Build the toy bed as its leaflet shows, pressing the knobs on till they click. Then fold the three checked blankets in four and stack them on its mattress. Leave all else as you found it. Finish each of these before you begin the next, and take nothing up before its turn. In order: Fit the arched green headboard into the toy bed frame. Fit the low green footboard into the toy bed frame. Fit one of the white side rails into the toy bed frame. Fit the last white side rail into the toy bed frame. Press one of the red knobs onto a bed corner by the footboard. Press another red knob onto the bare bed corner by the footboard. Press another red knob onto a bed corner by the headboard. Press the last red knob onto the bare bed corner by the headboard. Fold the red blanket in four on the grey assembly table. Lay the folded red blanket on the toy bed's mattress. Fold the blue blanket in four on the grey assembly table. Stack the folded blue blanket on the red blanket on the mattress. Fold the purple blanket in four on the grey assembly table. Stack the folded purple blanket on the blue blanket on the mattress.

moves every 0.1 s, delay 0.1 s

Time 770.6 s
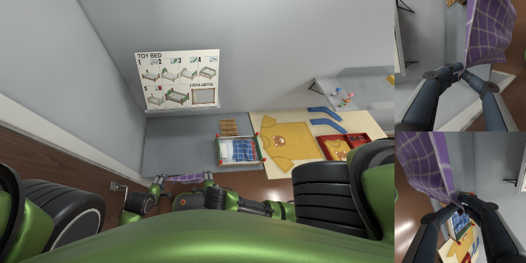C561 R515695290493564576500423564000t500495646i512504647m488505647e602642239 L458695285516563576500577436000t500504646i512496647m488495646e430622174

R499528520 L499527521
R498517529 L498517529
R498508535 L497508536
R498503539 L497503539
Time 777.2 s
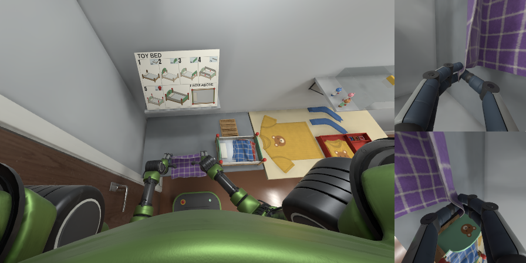C562 R509732330492564576499424565000t500495646i512504647m488505647e565652236 L452732325515564576501576435000t500504646i512496647m488495646e444649215

R502509471 L502509471
R502510472 L501510472
R502511472 L501511471
R502512473 L501512472
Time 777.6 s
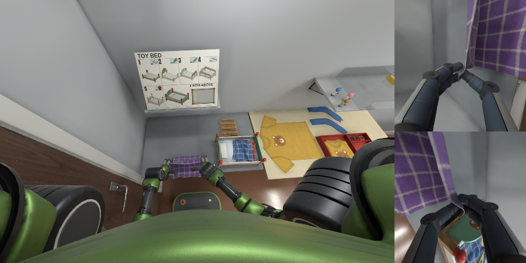C561 R513737322493564576500424565000t500495646i512504647m488505647e571652234 L456737318516564575500576435000t500504646i512496647m488495646e445649211

R502514473 L502514473
R502516474 L502516475
R502518476 L502518476
R502519477 L501519477
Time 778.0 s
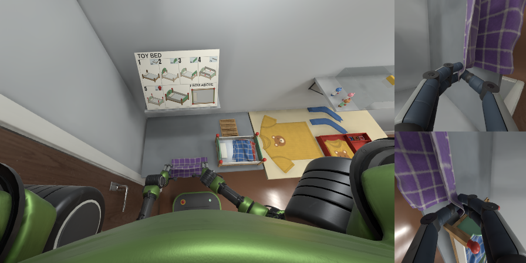C561 R514741314493564576500424565000t500495646i512504647m488505647e575651233 L457741310516564575500576435000t500504646i512496647m488495646e445647206

R502520478 L501520478
R502521479 L501521478
R502522481 L501522480
R501522484 L501521484
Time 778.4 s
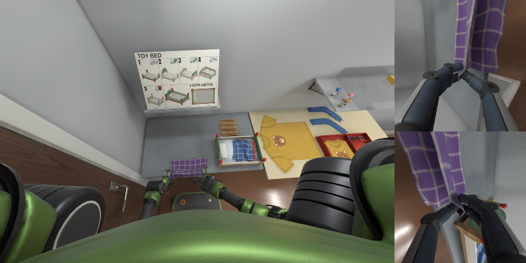C561 R514747307493564576500424564000t500495646i512504647m488505647e578651235 L457747303516564575500576435000t500504646i512496647m488495646e444646204

R501519487 L501519487
R500516490 L501516490
R500512493 L500512492
L500507495
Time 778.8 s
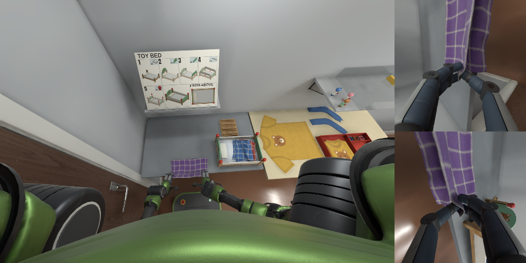C561 R514753303493564576500424564000t500495646i512504647m488505647e578651237 L457753299516564575500576435000t500504646i512496647m488495646e443646204

hold
hold
hold
R501507494 L500508494
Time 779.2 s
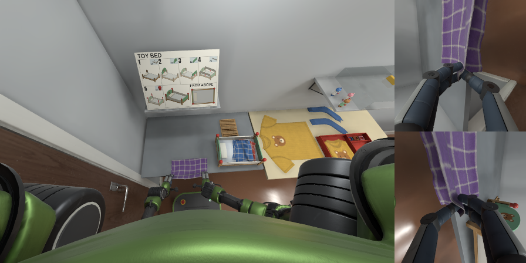C561 R514755302493564576500424565000t500495646i512504647m488505647e577652238 L457755297516564575500576435000t500504646i512496647m488495646e443646205

R501513489 L501514489
R501514489 L501514489
R501509492
hold
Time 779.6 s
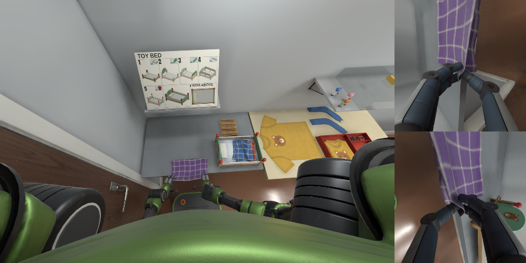C561 R514758299493564576500424565000t500495646i512504647m488505647e577652239 L457758295516564575500576435000t500504646i512496647m488495646e442646205

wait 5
L500500500
hold
hold
R500499498t500513493i500491495m500490495 L500499498t500487493i500510495m500508496
R500498495t500495498i500508499m500507499 L500498495t500506499i500493499m500492500
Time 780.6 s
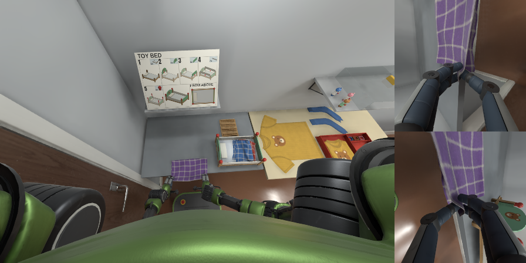C561 R515759299493565576500424565000t500495646i512504647m488505647e577652240 L457759295516564575500576435000t500504646i512496647m488495646e442646206

R501498490t500474500i500526500m500526500 L500499490t500527501i500478500m500476501
R501500487t500467500i500533500m500532500 L501500487t500529501i500472500m500469501
R501501485t500470501i500529500m500528500 L501501485t500531500i500469500m500472500
R501502485t500485499i500516499m500515499 L501501485t500516499i500481499m500484499
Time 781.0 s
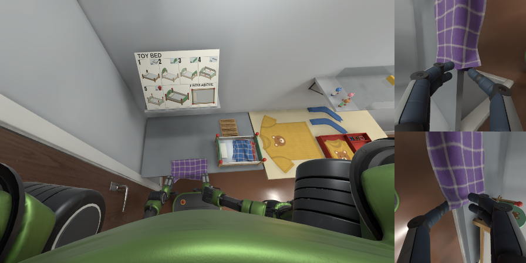C561 R515758296493564576500424565040t500471646i512528647m488528647e578652240 L457758292516564575500576435036t500527646i512476647m488473648e441646204

R501502487t500494500i500506500 L501501487
R501502490t500499500 L501501490i500497500m500498500
R500501493 L500501493
L500501496
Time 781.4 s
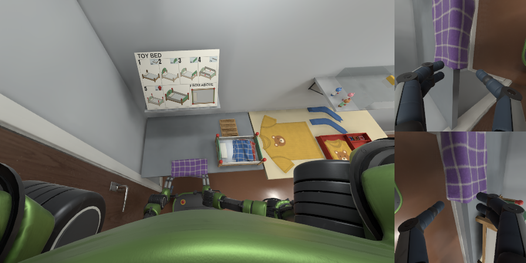C561 R515759292493564576500424565060t500461645i512538647m488538646e580651242 L458759288516564575500576435060t500539646i512462646m488462647e439645202

hold
hold
hold
hold
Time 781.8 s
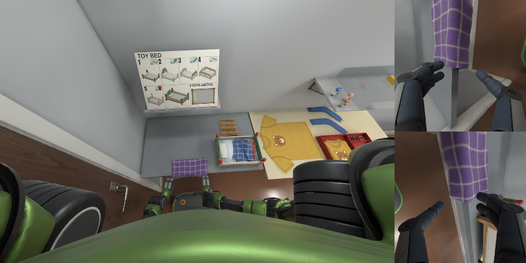C561 R515759291493564576500424565060t500461646i512538647m488538646e580651243 L458759287516564575500576435060t500539645i512462647m488462647e438644202

hold
hold
hold
hold
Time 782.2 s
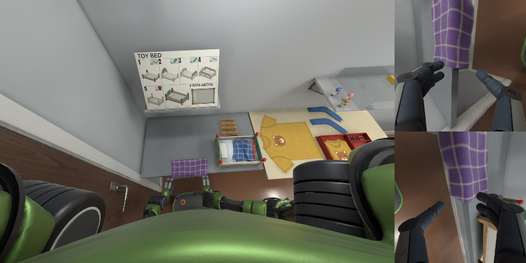C561 R515759291493565576500424565060t500461646i512538647m488538646e580651243 L458759287516564575500576435060t500539645i512462647m488462647e438644202

hold
hold
hold
hold
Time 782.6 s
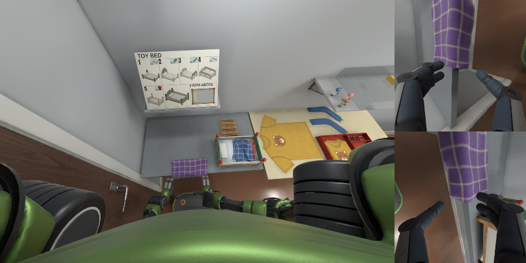C561 R515759291493565576500424565060t500461646i512538647m488538646e580651243 L458759287516564575500576435060t500539645i512462647m488462647e438644202

hold
hold
hold
hold
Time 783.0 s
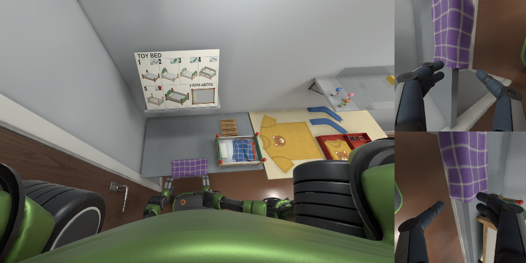C561 R515759291493565576500424565060t500461646i512538647m488538646e580651243 L458759287516564575500576435060t500539645i512462647m488462647e438644202

L500499500t500501500i500499500m500499500
L500494502499503501500t500509500i500491500m500491500
L501487504497506501500t500518500i500483500m500483500
L502478507495510503500t500524500i500476500m500476500
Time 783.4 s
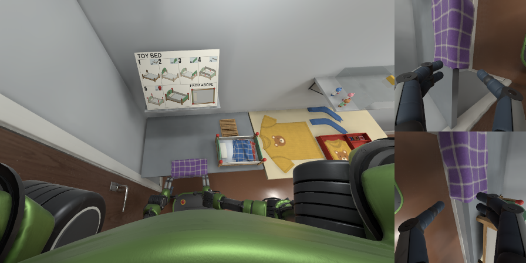C561 R515759291493565576500424565060t500461646i512538647m488538646e580651243 L458758288517564575499576435068t500543646i512458647m488458647e438644202

L503471510493513504500t500527500i500474500m500474500
L504469513491517505500t500521499i500479499m500479499
L505472516490519506500i500487499m500487499
L508479518489520507500
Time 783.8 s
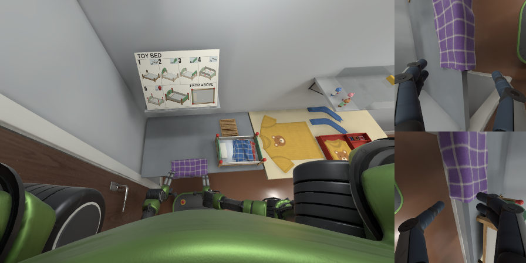C561 R515759291493564576500424565060t500461646i512538647m488538646e580651243 L459750291524570567487571431126t500573646i512429647m488429647e442643199

L510486519489521508500t500501500
L511490520489521508500
L512493520490521509500
L512493520490520509500
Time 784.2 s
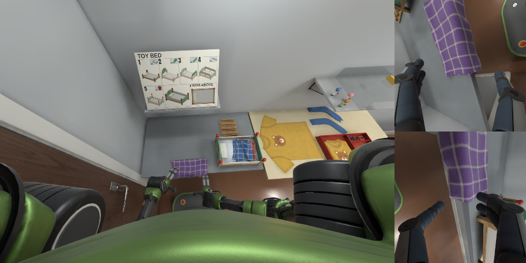C561 R515759291493565576500424565060t500461646i512538647m488538646e580651243 L462746296531579552466561428126t500575645i512426646m488426646e442646205

L513494520491521510500
L513494520491520511500
L514494520492520511500
L514494520492520511500
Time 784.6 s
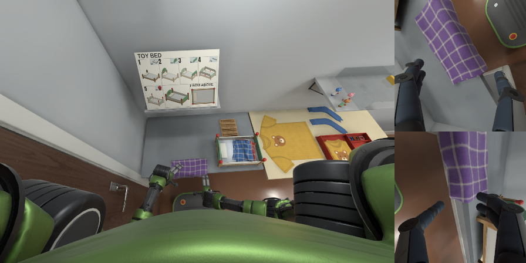C561 R515759291493565576500424565060t500461646i512538647m488538646e580651243 L466744301532587537444549433126t500575645i512426646m488426646e440650215

L514494520493520511500
L514495520493520512500
L515497519494520512500
L517502518495521512500
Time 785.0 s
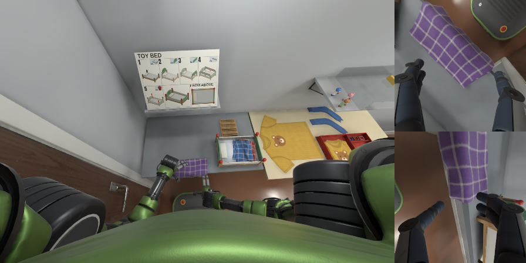C561 R515759291493565576500424565060t500461646i512538647m488538646e580651243 L470743307527593524426536444126t500575645i512426646m488426646e440653227

L519508517495521512500
L521512517496521512500
L522514517496520512500
L523515517497520512500
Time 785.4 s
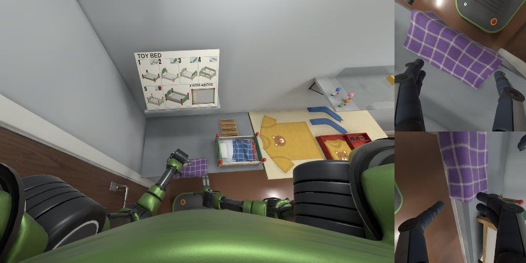C562 R512757290492565576499424565060t500461646i512538647m488538646e578650243 L472744311519597514412523459126t500575645i512426646m488426646e442653237

L523515516498520512500
L523516516498521512500
L522516515499520512500
L519517513499517510500
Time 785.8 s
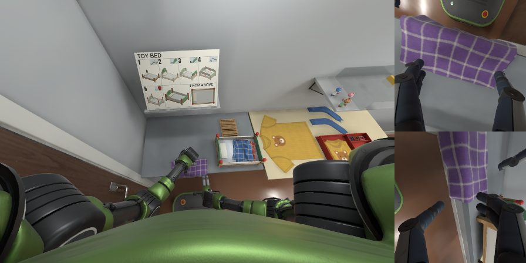C562 R512757290492565576499424565060t500461646i512538647m488538646e578650243 L479749316509599508403510478126t500575645i512426646m488426646e448653249

L515519509500514508500
L510519506
L505518502
L502513500
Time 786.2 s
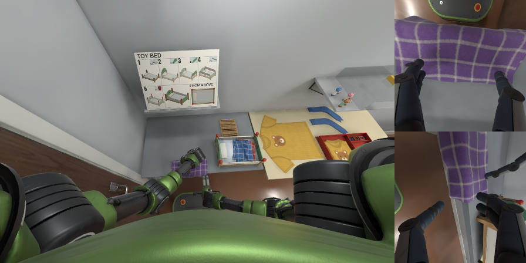C562 R512757290492565576499424565060t500461646i512538647m488538646e578650242 L483755319501600507400502492126t500575645i512426646m488426646e456651258

hold
hold
hold
hold
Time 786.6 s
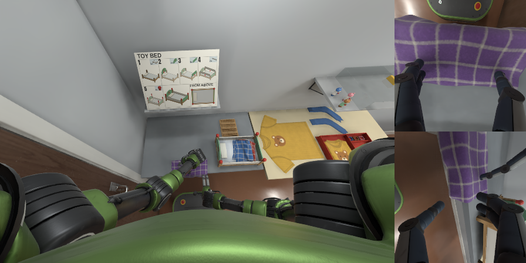C562 R512757290492565576499424565060t500461646i512538647m488538646e578650243 L484757319501600507400502493126t500575645i512426646m488426646e459650261

hold
hold
L499499499
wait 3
L499501498500500501500
L499503498
L500505499
L500505500
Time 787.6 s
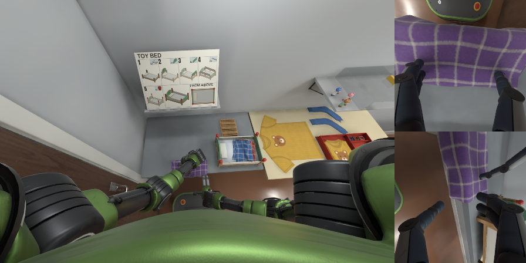C562 R512757290492565576499424565060t500461646i512538647m488538646e578650243 L483758319501600507400501493126t500575645i512426646m488426646e459650261

L500504500
hold
L499501501
L499500503
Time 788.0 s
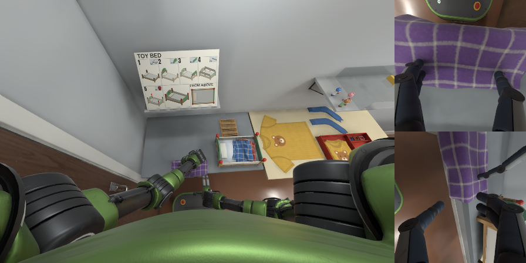C562 R512757290492565576499424565060t500461646i512538647m488538646e578650242 L483759319500600507400501493126t500575645i512426646m488426646e460649263

L499500505
L499500505
L500500506
L500500506i500501500
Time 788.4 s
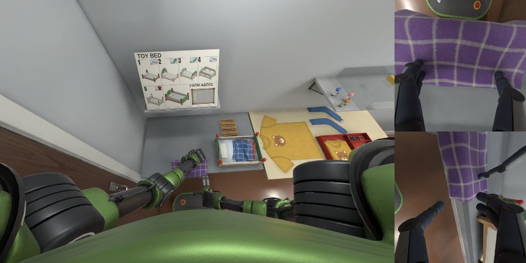C562 R512757290492565576499424565060t500461646i512538647m488538646e578650243 L483759320500600507400501493126t500575645i512426646m488426646e461649264

hold
Lt500500501
hold
hold
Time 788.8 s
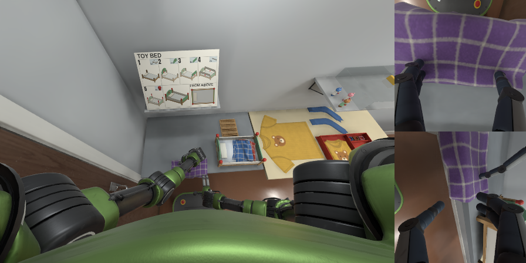C562 R512757290492565576499424565060t500461646i512538647m488538646e578650243 L483759322500600507400501493126t500576645i512426646m488426646e462648266

Lt500499500
Lt500499500
Li500500501
hold
L499500500t500499500
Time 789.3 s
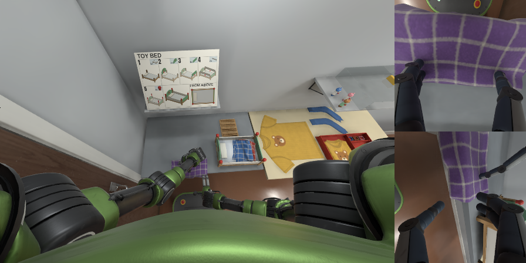C562 R512757290492565576499424565060t500461646i512538647m488538646e578650243 L483759322500600507400501493126t500575646i512426647m488426646e462648266

L499500501
L499500503
L500500505i500501500
L500500506
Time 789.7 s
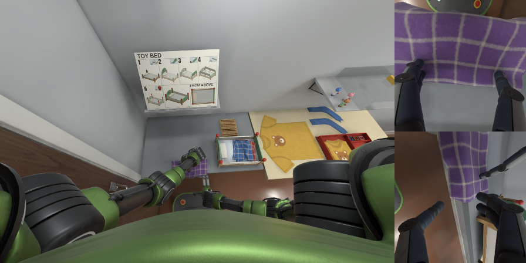C561 R515759291493565576500424565060t500461646i512538647m488538646e580651243 L487761324501600507400501495126t500575645i512425647m488426646e464650268

L500500507
L499500506i500501500
L499500506
L499500505
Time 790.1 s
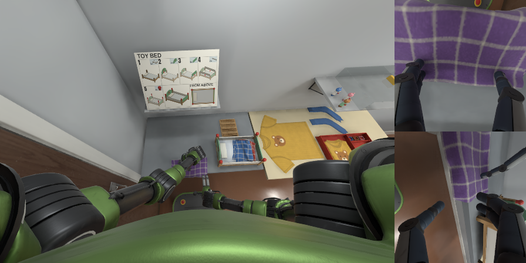C562 R512757290492565576499424565060t500461646i512538647m488538646e578650243 L483759325500600507400501493126t500575645i512426647m488426646e463647268

L499497503
L499494502
L499487501
L499483500
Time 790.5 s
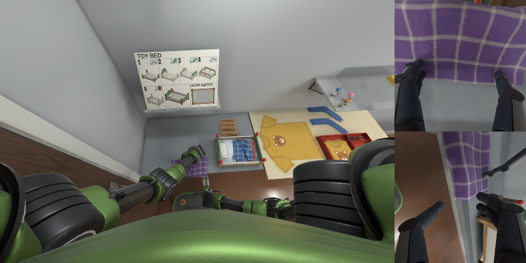C562 R512757290492565576499424565060t500461646i512538647m488538646e578650242 L483758326500600507400501493126t500575645i512426647m488426646e463647269

L500485499
Li500499500
hold
hold
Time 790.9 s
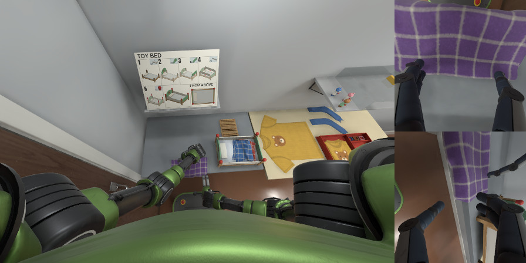C562 R512757290492565576499424565060t500461646i512538647m488538646e578650243 L483754326500600507400501493126t500575645i512426647m488426646e460649265

hold
Li500501500
hold
hold
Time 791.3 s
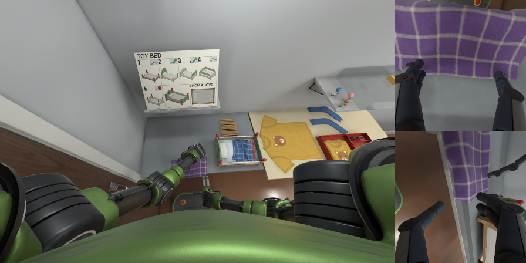C562 R512757290492565576499424565060t500461646i512538647m488538646e578650242 L483754326500600507400501493126t500575645i512426647m488426646e460649265

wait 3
R500501501501500500500t500495500i500505500m500505500 L499496500500503500500t500495500i500505500m500505500
R500503503t500486500i500513500m500513500 L499492502500507499500t500488500i500512500m500512500
R500505506502500500500i500513500m500513500 L499486503499512499500t500488500i500512500m500512500
R500507508503500500500 L499482504499516498500t500489500i500511500m500511500
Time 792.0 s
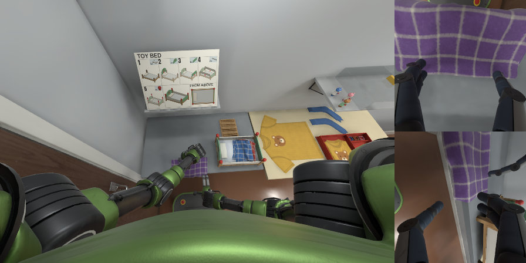C562 R512758290492564576499424564068t500457646i512542647m488542647e577650242 L483753326501600507400501495121t500570646i512432647m488431647e460649264

R500509510504500500500 L499479505499519498500t500489500i500511500m500511500
R500510511504500500500 L501478506499522498500t500489500i500511500m500511500
R500511512504500500500 L503481505499524498500t500489500i500511500m500511500
R500511512504500501500 L505485505498525498500t500489500i500511500m500511500
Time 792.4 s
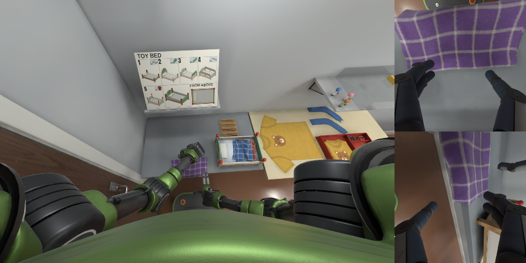C562 R512760294492562578499421562086t500448646i512551647m488551646e574651243 L483748328504600505401503514093t500555646i512446647m488445647e456651259

R500511513504500500500 L507489504498525498500t500499500i500501500m500501500
R500510513 L508491504498525498500t500493500i500505500m500506500
R499507515502500500500 L508492503498525498500t500500499i500500499m500500499
R500504516 L508492503498525498500t500493500i500506500m500506500
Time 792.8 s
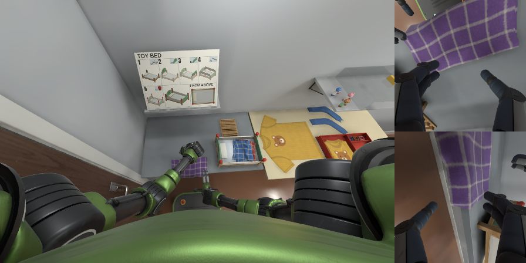C562 R512764298492558581500419559086t500448646i512551647m488551646e569652243 L485744330507600501408506539078t500548646i512453647m488453647e454651256

R499502517 L509492503498525498500t500498500i500502500m500503500
R499501517 L509492503498525499500t500494500i500504500m500504500
R499500517 L509493503498525499500t500500499i500501500m500501500
R498500517 L509493503497525499500t500501500
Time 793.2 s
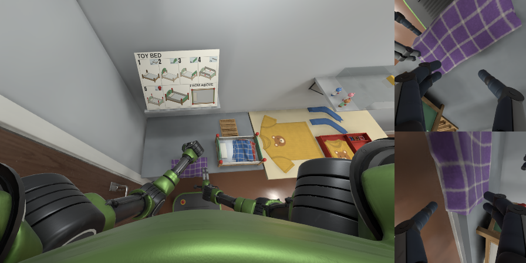C562 R512765303492558581500419558086t500448646i512551647m488551646e566652243 L488742331509600497422509562069t500543646i512457647m488457647e453652255

R498498518 L509493503497525499500t500502500
R499497517 L509492503497524499500
R500494513 L508493503498522499500
R500492508 L507494503498520499500
